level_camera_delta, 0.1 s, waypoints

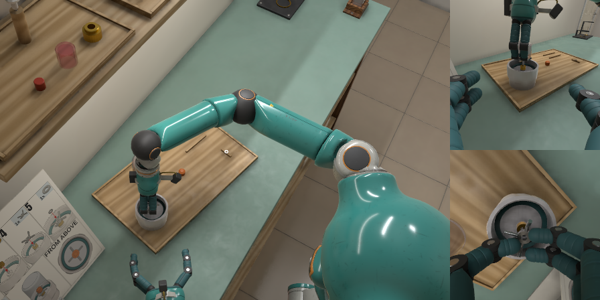R -96 1236 673, 1 99 -13, 6 -13 -99, 6, tips 0 -13 131, 12 12 131, -12 7 129. L -55 1204 507, -18 17 97, 98 -1 18, 108, tips 0 63 145, 12 -62 147, -12 -62 147. Base. Camera 1321, 7 82 57, 100 -9 0

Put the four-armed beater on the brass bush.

R499504500501502500494t500503498i500493496m500500500 L500500500t500499500i500499500m500499500 B500500500
